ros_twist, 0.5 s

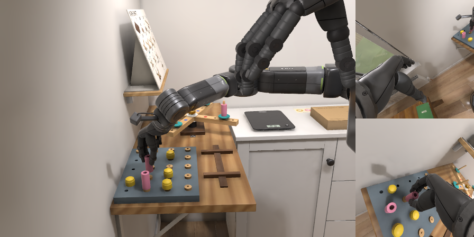R 656 -139 91, 7 6 -100, 64 -77 0, 17, tips 15 30 124, 25 61 126, 6 62 125, -10 40 61, -21 40 55. L 367 331 442, 0 0 -100, -100 0 0, 96, tips 15 12 123, 21 -106 124, 4 -106 125, -13 -107 122, -28 -104 102. Base. Camera 472 685 526, 10 -93 -34, -100 -8 -5

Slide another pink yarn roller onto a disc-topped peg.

right_twist: {linear: {x: -0.111, y: -0.160, z: 0.105}, angular: {x: -0.01, y: -0.01, z: -0.15}}
right_gripper: {position: 0.002}
right_thumb: {thumb_x: 0.002, thumb_y: 0.006, thumb_z: -0.003}
right_index: {index_x: -0.002, index_y: -0.003, index_z: 0.000}
right_middle: {middle_x: 0.000, middle_y: -0.004, middle_z: 0.000}
right_ring: {ring_x: 0.000, ring_y: 0.002, ring_z: -0.005}
right_little: {little_x: -0.002, little_y: 0.001, little_z: -0.005}
left_twist: {linear: {x: -0.001, y: -0.001, z: 0.000}, angular: {x: 0.00, y: 0.00, z: 0.00}}
left_gripper: {position: 0.096}
left_thumb: {thumb_x: 0.000, thumb_y: 0.000, thumb_z: 0.000}
left_index: {index_x: 0.000, index_y: 0.000, index_z: 0.000}
left_middle: {middle_x: 0.000, middle_y: 0.000, middle_z: 0.000}
left_ring: {ring_x: 0.000, ring_y: 0.000, ring_z: 0.000}
left_little: {little_x: 0.000, little_y: 0.000, little_z: 0.000}
cmd_vel: {linear: {x: 0.000, y: 0.000}, angular: {z: 0.000}}
